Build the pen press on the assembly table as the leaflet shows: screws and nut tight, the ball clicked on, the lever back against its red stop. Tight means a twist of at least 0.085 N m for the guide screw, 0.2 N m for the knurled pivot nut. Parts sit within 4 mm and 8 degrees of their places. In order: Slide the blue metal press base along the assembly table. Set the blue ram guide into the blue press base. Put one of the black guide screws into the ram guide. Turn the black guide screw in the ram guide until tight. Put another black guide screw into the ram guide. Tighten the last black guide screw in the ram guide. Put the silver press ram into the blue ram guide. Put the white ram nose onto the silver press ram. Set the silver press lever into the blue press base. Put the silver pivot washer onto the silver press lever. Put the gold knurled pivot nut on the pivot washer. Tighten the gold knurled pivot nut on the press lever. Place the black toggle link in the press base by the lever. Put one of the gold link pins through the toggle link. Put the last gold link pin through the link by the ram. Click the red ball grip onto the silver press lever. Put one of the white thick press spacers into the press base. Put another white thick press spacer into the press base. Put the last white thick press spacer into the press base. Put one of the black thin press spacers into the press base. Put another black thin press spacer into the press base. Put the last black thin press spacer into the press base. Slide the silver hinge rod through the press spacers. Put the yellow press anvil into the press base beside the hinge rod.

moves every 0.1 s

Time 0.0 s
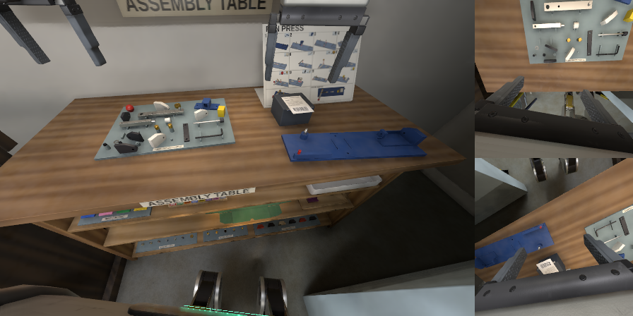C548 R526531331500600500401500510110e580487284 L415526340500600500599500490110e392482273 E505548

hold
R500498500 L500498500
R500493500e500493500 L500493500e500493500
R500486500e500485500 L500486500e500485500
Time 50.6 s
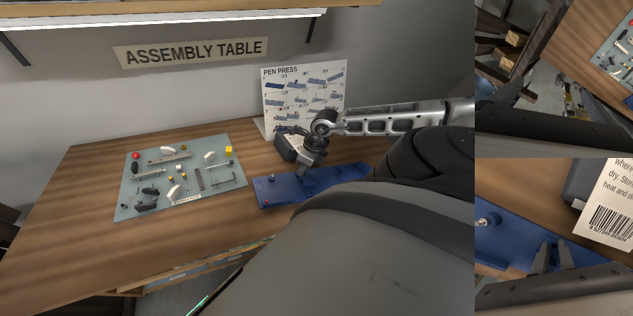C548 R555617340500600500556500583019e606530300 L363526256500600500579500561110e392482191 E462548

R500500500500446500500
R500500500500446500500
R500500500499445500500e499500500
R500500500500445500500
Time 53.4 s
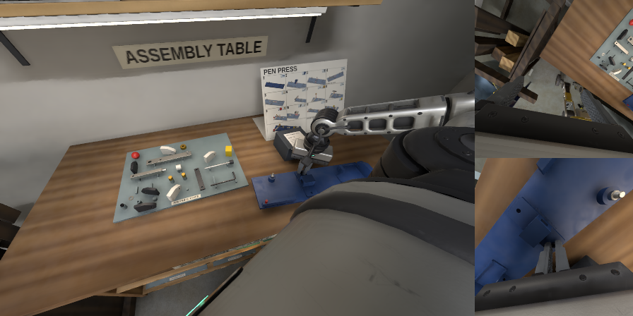C548 R556617340501600500411501545008e605528300 L363525256500600500579500561110e392482191 E462548

R499500499500554501500
R499500499500554501500
R498500500500555500500e500503499 Le499500500
R498500500500555500500
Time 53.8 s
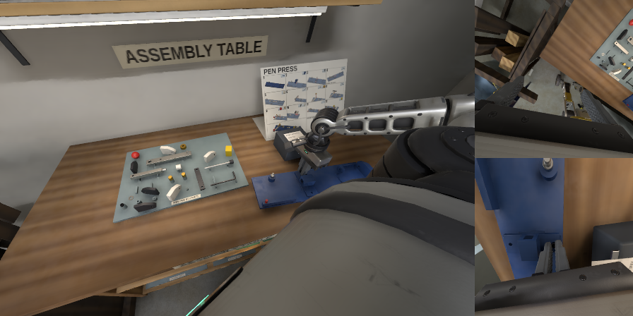C548 R556616340501600500473501596008e605529300 L363525256500600500579500561110e392483191 E462548

R498500500500554501500
R498500500500554501500
R498500500501554501500e500503497
R498500501501554500500
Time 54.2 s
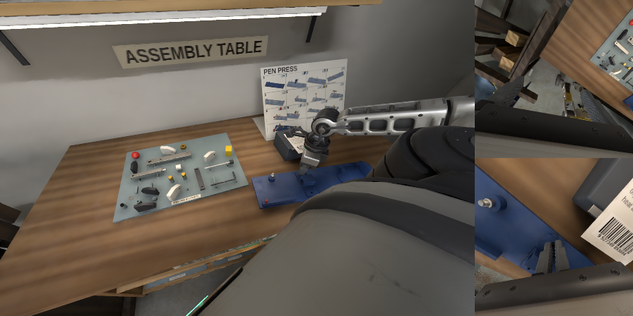C548 R556616340500600500553500585008e606529299 L363525256500600500579500561110e392482191 E462548

R498500501500555500500e500504498
R498500501500555501500
R498500501501554501500
R499500501501554500500e500504498
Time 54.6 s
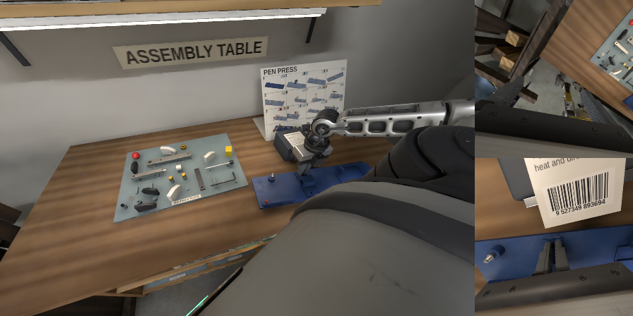C548 R556617340500600499598500518008e606531299 L363526256500600500579500561110e392483191 E462548

R499500501501554500500
R499500501501554500500
R499500501500555500500e500504499
R499500501500555500500
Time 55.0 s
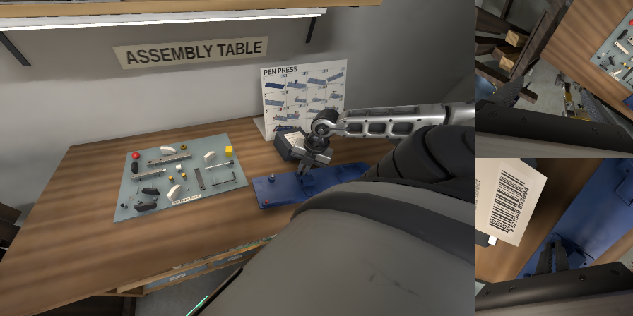C548 R555617340500600500579500439008e606532298 L363526256500600500579500561110e392483191 E462548

R500500501501554500500
R500500501501554500500e500504498
R500500501500555500500
R500500501500555500500
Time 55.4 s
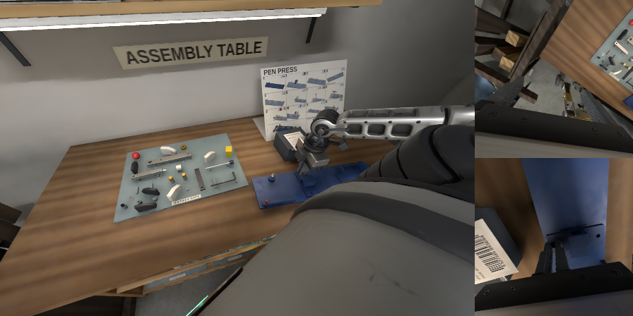C548 R555617340500600500508500400008e606534298 L363526256500600500579500561110e392483191 E462548

R500500501500554500500e501503498
R500500500500542500510
R500500500500520500500
hold
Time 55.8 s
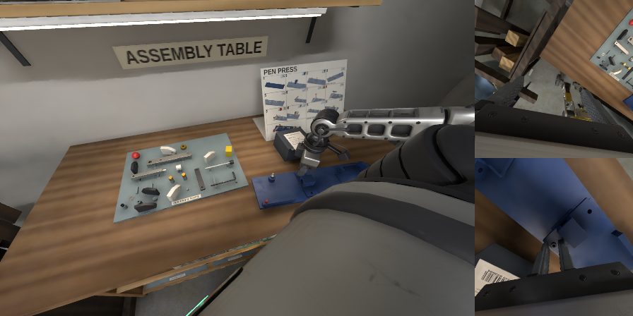C548 R555617340500600500461500408018e606534297 L363526256500600500579500561110e392483191 E462548

hold
R500500500500487500500
R500500500500465500500e501499499
R500500500500451500500
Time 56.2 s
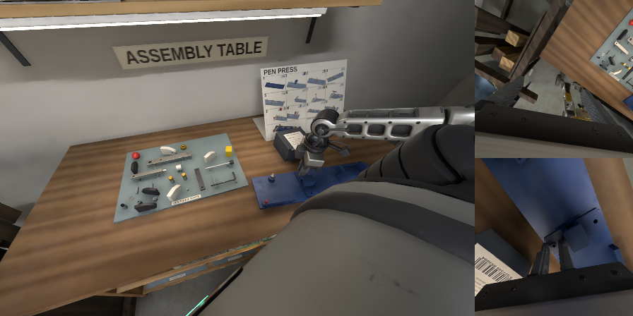C548 R555617340500600500494500400018e607534297 L363526256500600500579500561110e392483191 E462548

R500500500500447500500
R500500500500445500500e500497501
R500500500500445500500
R500500500500446500500
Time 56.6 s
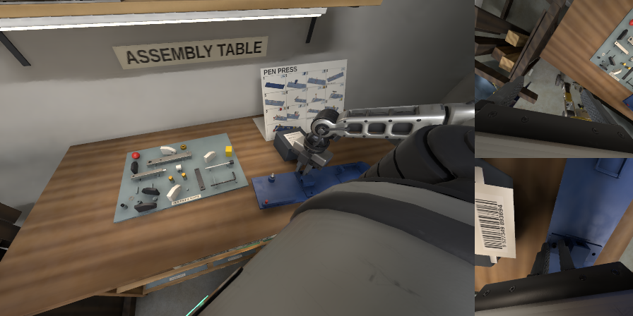C548 R555617340500600500570500428018e606532298 L363526256500600500579500561110e392483191 E462548

R500500500500446500500e499500501
R500500500500445500500
R500500500500445500500
R500500500500446500500
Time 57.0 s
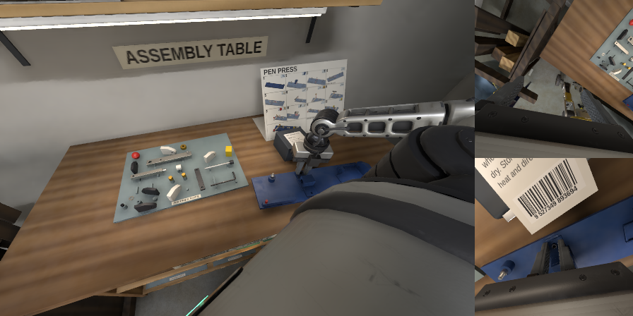C548 R555617340500600500600500504018e606531299 L363526256500600500579500561110e392483191 E462548

R500500500500446500500e499499501
R500500500500446500500
R500500500500445500500
R500500500499445500500e500499500
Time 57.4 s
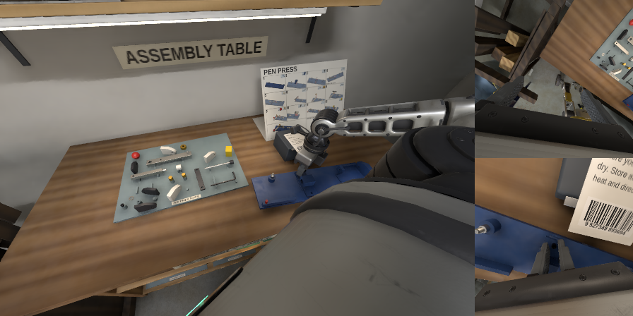C548 R555617340500600500564500577018e606530300 L363526256500600500579500561110e392483191 E462548

R500500500499446500500
R500500500500446500500
R500501500500445500500
R500500500500445500500e499499500
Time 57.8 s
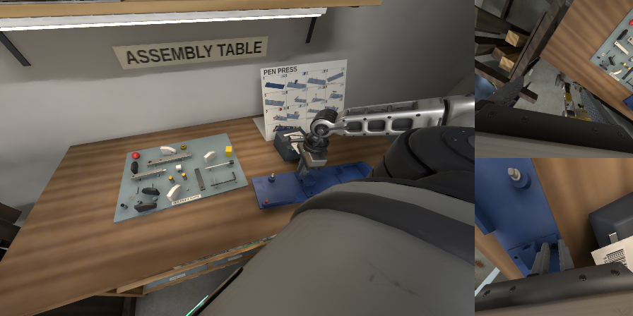C548 R555617340501600500487500599018e605529300 L363526256500600500579500561110e392483191 E462548

R500500500500446500500
R500500500500446500500
R500500500499446500500e500499501
R500500500499446500500
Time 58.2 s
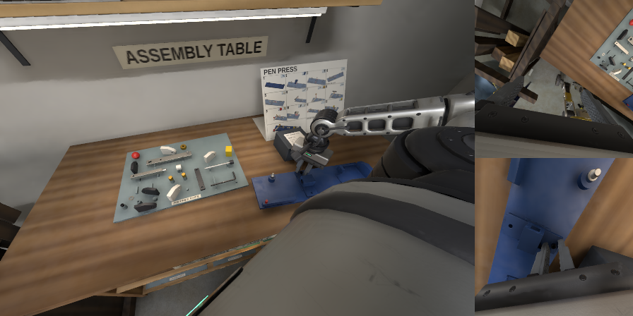C548 R555617340500600500418501557018e605528301 L363526256500600500579500561110e392483191 E462548

R500500500500445500500
R500500500500445500500e501500501
R500500500500446500500
R500500500500446500500
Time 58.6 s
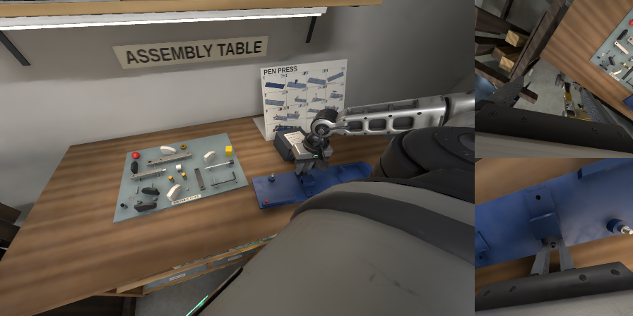C548 R555617340500600500402500478018e605528301 L363525256500600500579500561110e392483191 E462548

R500500500499445500500
R500500500500458500500e500501501
R500500500500480500500
hold
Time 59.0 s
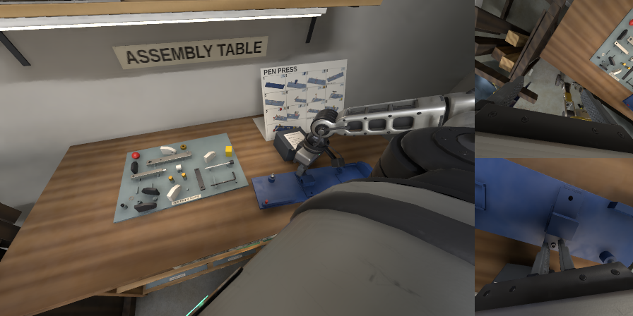C548 R555617340500600500425500434018e605527301 L363526256500600500579500561110e392483191 E462548

hold
R500500500500501500482
hold
hold
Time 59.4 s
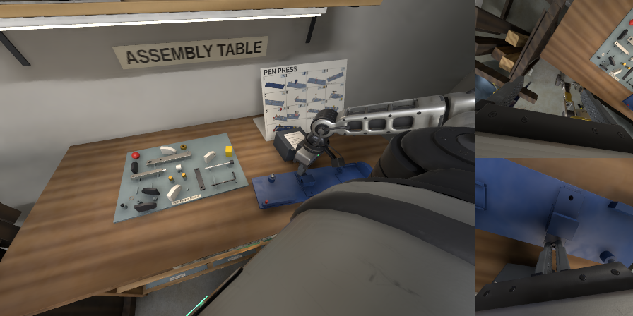C548 R555617340500600500424500435009e605527301 L363526256500600500579500561110e392483191 E462548

hold
R500500500500504500500
R500500500500523500500
R500500500500543500500
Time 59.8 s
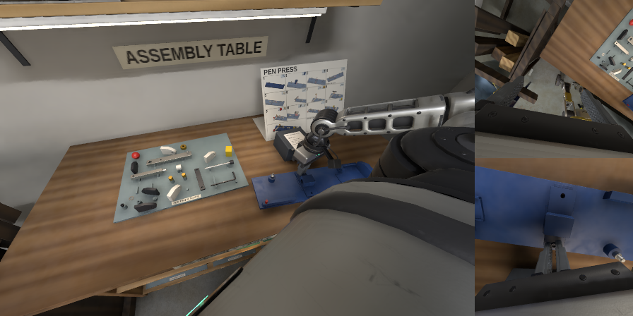C548 R555617340500600500411500455009e605527301 L363526256500600500579500561110e392483191 E462548

R500500499500552500500e501502500
R500500499500554500500
R499500499500555500500
R499500499500555500500e501503499
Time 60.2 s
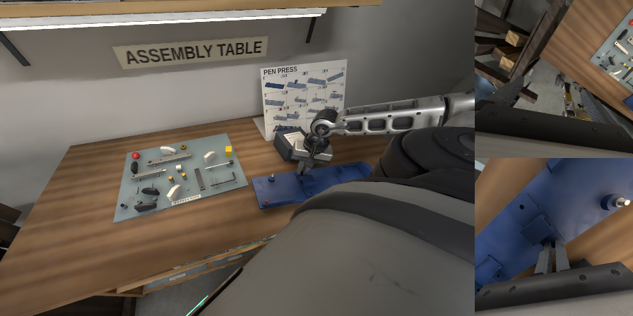C548 R556617340501600500407501536009e605528301 L363526256500600500579500561110e392483191 E462548

R499500499500554500500
R499500499500554500500
R498500499500554501500e501503498 Le499500500
R498500500500554501500 Le501496500
